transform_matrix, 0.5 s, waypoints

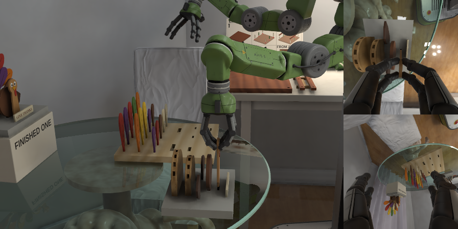R 540 -439 331, 40 39 -83, -69 72 0, 126, tips 18 -74 147, 18 74 147, -18 74 147, -18 -74 147. L 507 378 163, 0 0 -100, -98 21 0, 1, tips 18 8 146, 18 -9 146, -18 -9 146, -18 8 146. Base. Camera 687 1546 651, -4 -95 -32, -100 6 -3
right matrix: -0.597 -0.693 0.404 0.540 -0.572 0.721 0.391 -0.439 -0.562 0.002 -0.827 0.331; gripper: 0.126; thumb: 0.018 -0.074 0.147; index: 0.018 0.074 0.147; middle: -0.018 0.074 0.147; ring: -0.018 -0.074 0.147
left matrix: -0.206 -0.979 0.004 0.507 -0.979 0.206 0.004 0.378 -0.005 -0.003 -1.000 0.163; gripper: 0.001; thumb: 0.018 0.008 0.146; index: 0.018 -0.009 0.146; middle: -0.018 -0.009 0.146; ring: -0.018 0.008 0.146
base: 0.000 0.000 0.000

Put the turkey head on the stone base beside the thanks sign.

left matrix: -0.197 -0.980 0.002 0.507 -0.980 0.197 -0.004 0.379 0.003 -0.002 -1.000 0.151; gripper: 0.000; thumb: 0.018 -0.005 0.140; index: 0.018 0.010 0.137; middle: -0.018 0.010 0.137; ring: -0.018 -0.011 0.137
